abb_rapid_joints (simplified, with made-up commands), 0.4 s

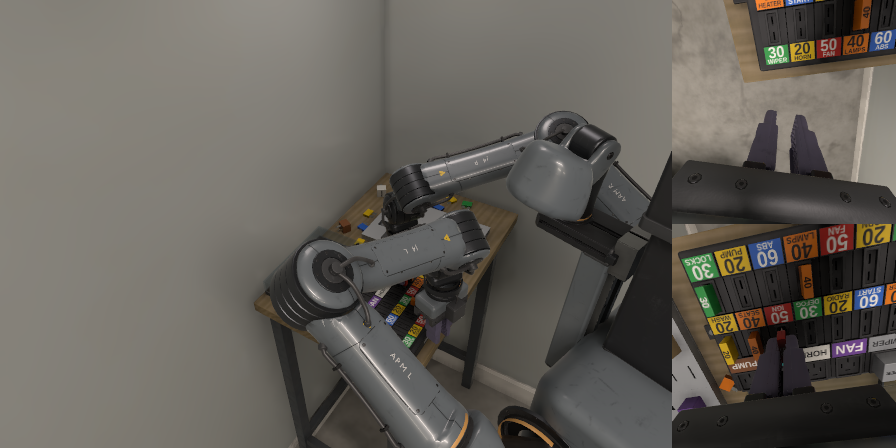R joints 118 11 -118 86 -70 29 145, 529 -57 81, 0 1 -100, -31 95 1, 8. L joints 128 15 -104 122 -67 29 18, 340 20 122, 0 0 -100, 0 -100 0, 19. Torso joints 380. Base. Camera -74 531 948, 63 -44 -64, -61 -79 -7
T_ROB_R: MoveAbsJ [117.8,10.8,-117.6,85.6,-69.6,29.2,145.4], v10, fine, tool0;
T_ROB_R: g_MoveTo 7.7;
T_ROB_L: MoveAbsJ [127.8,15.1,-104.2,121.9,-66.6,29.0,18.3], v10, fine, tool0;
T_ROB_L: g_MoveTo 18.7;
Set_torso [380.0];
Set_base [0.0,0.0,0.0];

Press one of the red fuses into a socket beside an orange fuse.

T_ROB_R: MoveAbsJ [116.6,10.7,-117.8,85.5,-69.0,28.1,145.7], v30, fine, tool0;
T_ROB_R: g_MoveTo 0.1;
Set_base [0.0,-0.1,0.0];
